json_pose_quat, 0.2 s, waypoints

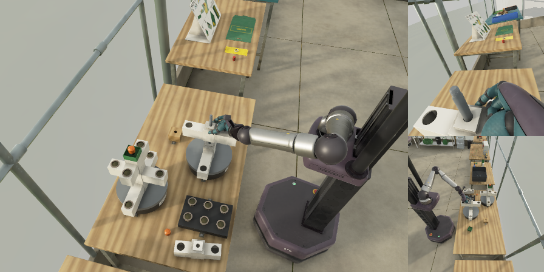R 586 156 311, 75 14 -64, 17 -99 -2, 35, tips 14 13 125, 14 80 126, 6 45 63, -10 43 56, -22 41 51. Base. Camera 270 1004 1359, 25 -58 -78, -91 -41 2
{"arm": {"position": [0.586, 0.156, 0.311], "rotation": [0.044, -0.903, -0.075, -0.420], "gripper": 0.035, "thumb": [0.014, 0.013, 0.125], "index": [0.014, 0.080, 0.126], "middle": [0.006, 0.045, 0.063], "ring": [-0.010, 0.043, 0.056], "little": [-0.022, 0.041, 0.051]}, "base": [0.000, 0.000, 0.000]}

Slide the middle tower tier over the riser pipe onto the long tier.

{"arm": {"position": [0.586, 0.156, 0.267], "rotation": [0.046, -0.903, -0.074, -0.420], "gripper": 0.020, "thumb": [0.016, 0.031, 0.123], "index": [0.016, 0.061, 0.123], "little": [-0.021, 0.041, 0.052]}}
